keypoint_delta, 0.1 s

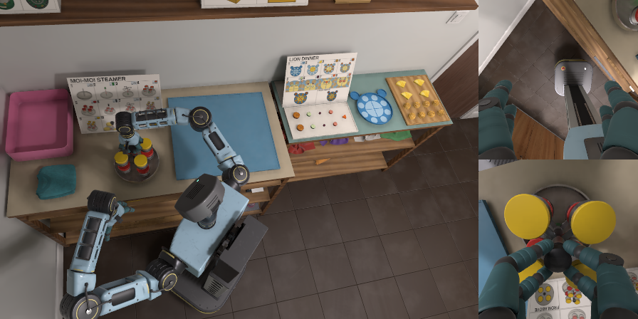R -299 1424 718, 0 100 0, -100 0 0, 11, tips 20 -13 129, 19 14 130, -19 14 130, -19 -15 130. L -282 1259 330, 0 100 0, 55 0 83, 112, tips 19 66 131, 19 -66 131, -19 -66 131, -19 66 131. Base. Camera 1607, 12 89 43, 99 -14 0

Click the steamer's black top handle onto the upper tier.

R500501500512501500488501501t499490500i500510500m500510500r500490500 L500500500 B500500500
